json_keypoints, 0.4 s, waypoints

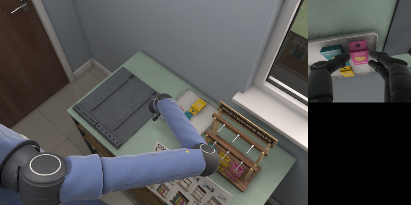R 823 -250 45, 49 -9 -87, 38 92 12, 52, tips 0 -38 176, 15 37 178, -15 37 178. Base. Camera 18 -694 1620, 43 31 -85, 52 -85 -4
{"arm": {"points": [764.2, -238.9, 148.4, 809.8, -282.7, 40.2, 836.9, -216.5, 48.8], "thumb": [0.0, -37.9, 176.4], "index": [15.2, 36.6, 178.0], "middle": [-15.2, 36.5, 178.0]}, "base": [0.0, 0.0, 0.000]}

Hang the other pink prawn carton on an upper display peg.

{"arm": {"points": [759.6, -256.9, 148.0, 804.1, -302.1, 39.0, 833.3, -230.9, 49.0], "thumb": [0.0, -40.9, 176.4], "index": [15.2, 39.6, 178.0], "middle": [-15.2, 39.5, 178.0]}}
